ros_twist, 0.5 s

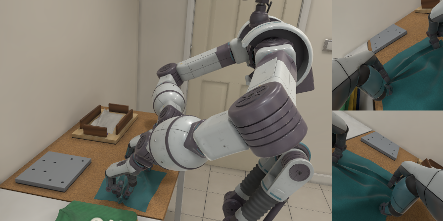R 498 205 20, 0 6 -100, 100 -4 0, 34, tips 21 21 153, 21 96 155, 9 54 93. L 507 402 19, -1 -5 -100, -100 4 1, 1, tips 22 -41 152, 24 -71 153, 9 -54 88. Base. Camera 209 1259 697, 17 -92 -36, -98 -20 6

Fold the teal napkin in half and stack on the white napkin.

right_twist: {linear: {x: -0.001, y: -0.002, z: -0.002}, angular: {x: 0.00, y: 0.00, z: 0.00}}
right_gripper: {position: 0.034}
right_thumb: {thumb_x: 0.000, thumb_y: 0.000, thumb_z: 0.000}
right_index: {index_x: 0.000, index_y: 0.000, index_z: 0.000}
right_middle: {middle_x: 0.000, middle_y: 0.000, middle_z: 0.000}
left_twist: {linear: {x: 0.000, y: 0.000, z: 0.000}, angular: {x: 0.00, y: 0.00, z: 0.00}}
left_gripper: {position: 0.037}
left_thumb: {thumb_x: 0.002, thumb_y: 0.030, thumb_z: 0.000}
left_index: {index_x: -0.003, index_y: -0.033, index_z: -0.001}
left_middle: {middle_x: 0.001, middle_y: 0.000, middle_z: 0.005}
cmd_vel: {linear: {x: 0.000, y: 0.000}, angular: {z: 0.000}}
